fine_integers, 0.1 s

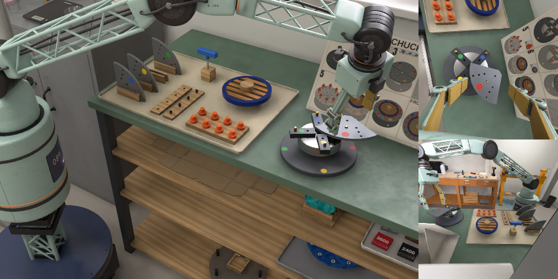R 1075 -94 150, 2 32 -95, 78 59 21, 125. Base. Camera 778 -1314 1025, -7 78 -62, 100 6 -4
107517,-9351,14978,-12845,-26911,-4533,12451,0,0,0

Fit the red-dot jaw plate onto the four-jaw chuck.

107447,-8835,15160,-10892,-28395,-3456,12450,11,-9,0
